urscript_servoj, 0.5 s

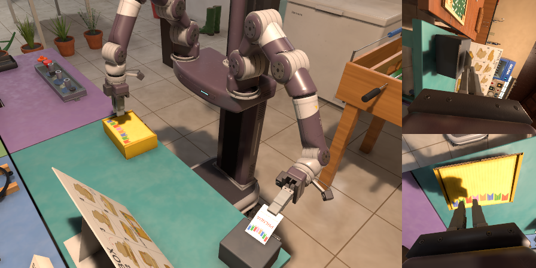R joints -18 36 -2 110 -3 31 21, 457 -63 126, 9 -1 -100, 0 100 -1, 18. L joints 81 22 84 42 -82 -68 -57, 334 599 113, 96 16 -24, 24 4 97, 0. Torso joints 643. Base. Camera 813 880 765, -49 -62 -61, -79 61 2
servoj([-0.3217, 0.6226, -0.0274, 1.9203, -0.0608, 0.5464, 0.3719]) # right
rq_move(206) # right
servoj([1.4118, 0.3784, 1.4574, 0.7400, -1.4262, -1.1886, -0.9964]) # left
rq_move(254) # left
set_torso([0.643])
set_base([0.000, 0.000, 0.0000])

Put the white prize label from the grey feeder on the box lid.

servoj([1.4354, 0.2602, 1.4618, 0.8171, -1.4840, -1.1662, -0.9446]) # left
rq_move(255) # left
set_base([0.000, 0.000, 0.0001])
